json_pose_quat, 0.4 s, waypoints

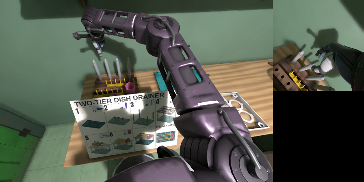R 672 -70 261, -1 0 -100, 100 -8 -1, 32, tips 13 17 104, 20 62 106, 5 62 106, -8 34 55, -18 33 50. Base. Camera 120 -34 563, 56 -27 -78, -43 -90 0
{"arm": {"position": [0.672, -0.070, 0.261], "rotation": [0.003, -0.734, -0.679, 0.003], "gripper": 0.032, "thumb": [0.013, 0.017, 0.104], "index": [0.020, 0.062, 0.106], "middle": [0.005, 0.062, 0.106], "ring": [-0.008, 0.034, 0.055], "little": [-0.018, 0.033, 0.050]}, "base": [0.000, 0.000, 0.000]}

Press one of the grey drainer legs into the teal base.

{"arm": {"position": [0.699, -0.023, 0.233], "rotation": [-0.001, -0.726, -0.688, 0.001], "little": [-0.018, 0.033, 0.049]}}
